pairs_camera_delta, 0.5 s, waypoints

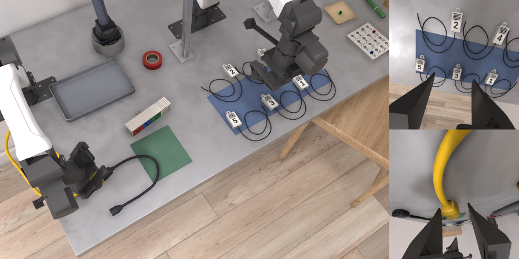R -270 131 1053, 45 -2 89, -66 -69 31, 54. L 195 -166 1120, -9 48 88, 84 -44 32, 75. Camera 1025, 6 -47 -88

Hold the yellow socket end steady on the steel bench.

R: position x=+3 y=+6 z=+0 rotation rx=-1.3 ry=+0.9 rz=-0.2 grip=-32
